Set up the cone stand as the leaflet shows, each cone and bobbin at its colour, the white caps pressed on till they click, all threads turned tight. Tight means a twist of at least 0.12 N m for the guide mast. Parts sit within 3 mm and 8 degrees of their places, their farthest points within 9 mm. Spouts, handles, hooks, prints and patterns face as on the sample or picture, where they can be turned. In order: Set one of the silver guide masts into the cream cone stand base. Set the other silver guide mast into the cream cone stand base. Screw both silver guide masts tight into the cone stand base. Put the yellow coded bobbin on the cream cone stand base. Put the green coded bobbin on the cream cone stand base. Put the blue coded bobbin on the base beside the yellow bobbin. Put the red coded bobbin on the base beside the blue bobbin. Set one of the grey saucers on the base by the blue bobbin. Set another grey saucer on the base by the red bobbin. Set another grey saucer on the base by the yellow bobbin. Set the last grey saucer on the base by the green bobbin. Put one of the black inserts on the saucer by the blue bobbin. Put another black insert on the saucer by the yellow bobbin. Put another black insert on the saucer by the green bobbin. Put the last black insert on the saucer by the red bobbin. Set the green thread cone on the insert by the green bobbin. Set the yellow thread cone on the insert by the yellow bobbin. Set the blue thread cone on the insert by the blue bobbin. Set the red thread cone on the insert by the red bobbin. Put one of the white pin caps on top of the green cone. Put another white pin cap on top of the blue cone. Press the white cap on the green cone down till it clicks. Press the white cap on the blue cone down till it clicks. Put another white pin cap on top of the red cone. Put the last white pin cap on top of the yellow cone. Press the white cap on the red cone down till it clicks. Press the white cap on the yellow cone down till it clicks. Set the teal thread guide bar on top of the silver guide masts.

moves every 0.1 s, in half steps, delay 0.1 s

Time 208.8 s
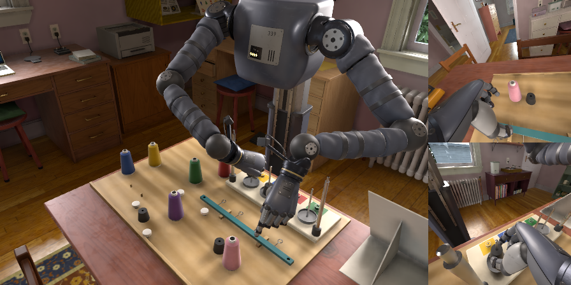C531 R533663475507583556599501487014t515525624i516565625m506544563r490542556l478541551e464601512 L531654407467594510529500596049t515497624i515410625m506456574r490460566l479461559e633612445

R499540502t502511497i501490497m500501499r500501500l500501500
R500520500t500504499i500497499m500500499l500501500
R500510500t500499500i500501500m500499500r500499500l500499500
Rt500498500i501502500m500499501r500499500l500499500
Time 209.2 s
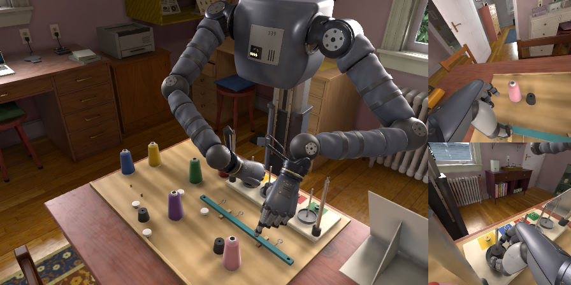C531 R533670476507583556599501487016t516525624i515566625m506545563r490543556l478542551e467605512 L531654407467594510529500596049t515497624i515410625m506456574r490460566l479461559e633612445

Rt500497500i501503500
R500502500t500496500i500504500
Rt500494500i500508500m500500505r500499502l500500503
Ri499506500m500500506r500499506l501499503
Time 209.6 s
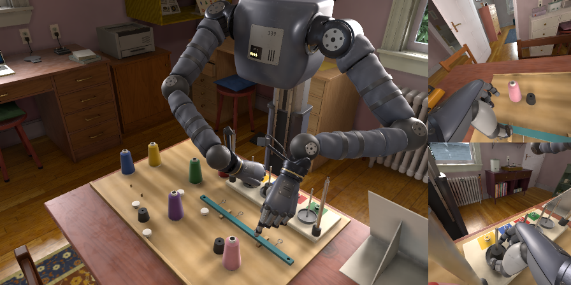C531 R533670476506583555599501487021t515521624i516570625m506544564r490541556l478541551e468605512 L531654407467594510529500596049t515497624i515410625m506456574r490460566l479461559e633612445

Ri499504500m500499507r500499505l501499506
R500500500m500500506l501500504 L498502501t500496500i500504500
R500488500r500500502l500500503 L486498506500502500500t500488500i500512500
R499474496r500500502l500500502 L469496512500504500500i500512500
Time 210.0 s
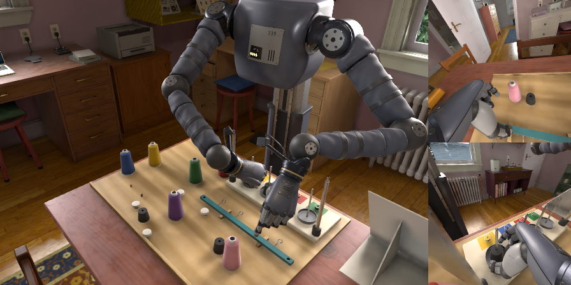C531 R533670476506583555599501487027t515517624i515576625m506543572r490540562l478540557e468605512 L530654407467594510530500596045t515494624i515412625m506456574r490460566l479461559e633612445

R495458482500506500500m500500501 L441490522501508502500t501500500i500501500
R491450468500514500500r500500502 L416486529503514505500t500496500i500504500m500500499r500500499l500500499
R481452465500524500500r500500502l501500501 L402484535502520507500t500499500m500501500r500500501l500501500
R471458472500528500500r500500502e458472515 L397484538502524507500t499497500m500500501r500500501
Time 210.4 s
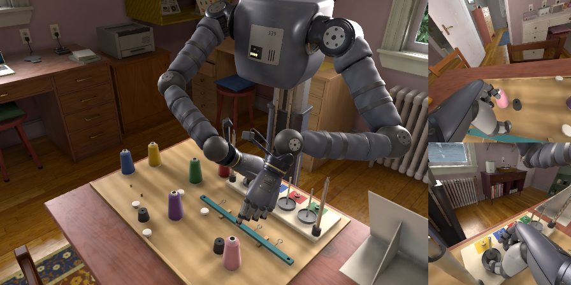C531 R532660471510583555598501480028t515517624i515576625m506543574r490540564l478540558e465601511 L516651412466593514537500593033t515487625i515421626m506456574r490460566l479461559e623617444

R455462489500534500500l500499501 L394486539504526507500m500500501l500500501
R444462504500536500500 L394488539506526508500t501494499i501507499m500500499r500500499l500499499
R437464517500538500500 L394494539506526508500t500497500i500501500m500500499l500499500
R437466521500538500500 L392500539504526507500t500496500i500504500
